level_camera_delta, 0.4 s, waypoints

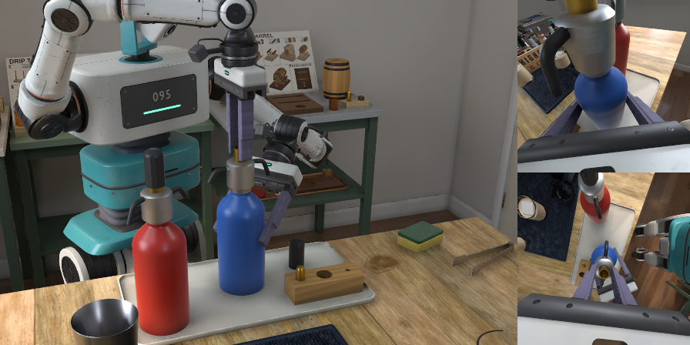R -34 403 1113, 0 100 0, -44 0 90, 36. L -34 578 1115, -40 61 -68, -86 0 51, 95. Base. Camera 700, 0 37 93, 100 0 0

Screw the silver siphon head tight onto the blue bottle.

R500500500500390500500 L500500500500500500489 B500500500
